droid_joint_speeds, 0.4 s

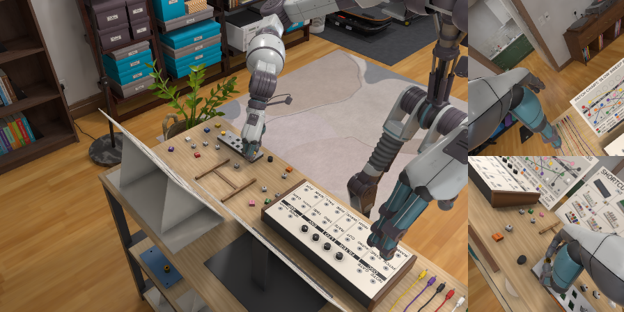R joints 53 58 -64 115 44 -49 24, 595 -199 22, 0 -2 -100, 83 56 -1, 6, tips 24 39 133, 27 76 135, 9 56 79. L joints 99 64 -59 88 73 -81 20, 771 487 483, 0 0 -100, -100 0 0, 119, tips 22 14 152, 30 -130 154, 6 -130 154. Torso joints 533. Base. Camera 1186 668 936, -38 -65 -66, -86 52 -1

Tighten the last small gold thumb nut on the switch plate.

[0.31, -0.04, -0.22, -0.32, 1.33, 0.05, -1.96, 0.96, 0.000, 0.000, 0.000, 0.000, 0.000, 0.000, 0.000, -0.001, 0.014, 0.00, 0.00, 0.00, 0.00, 0.00, 0.00, 0.00, 0.00, 0.000, 0.000, 0.000, 0.000, 0.000, 0.000, 0.000, 0.000, 0.000, 0.000, 0.000, 0.000, 0.000]
